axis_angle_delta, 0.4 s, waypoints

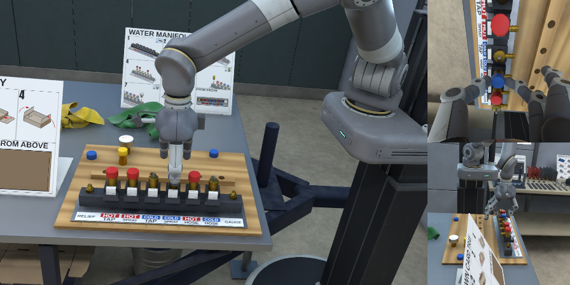R 603 129 124, -2 4 -100, -9 -100 -4, 25, tips 0 -27 175, 30 96 176, 0 22 177, -30 94 176. Camera 699 988 707, -18 -85 -49, -98 15 10

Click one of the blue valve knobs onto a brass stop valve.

position: 0.0 0.0 0.4; rotation: 0.96 0.02 -0.29 0.1; gripper: 2.7; thumb: 0.0 0.0 0.0; index: 0.0 0.2 -0.1; middle: 0.0 0.1 0.0; ring: 0.0 0.1 0.0
